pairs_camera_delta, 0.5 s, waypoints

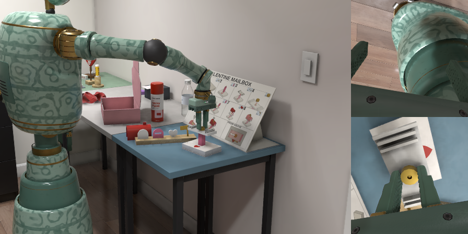R 111 37 1997, 0 96 27, -80 16 -58, 23. L -534 135 2312, -1 96 28, 55 23 -80, 110. Base. Camera 1484, 0 -96 -28

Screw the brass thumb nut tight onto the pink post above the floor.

R: position x=+1 y=+5 z=+2 rotation rx=+0.6 ry=+17.5 rz=+4.6 grip=-23 | L: position x=+1 y=+0 z=+0 rotation rx=+0.0 ry=+0.0 rz=+0.1 | base forward=+0 left=+0 turn_left=+0.0
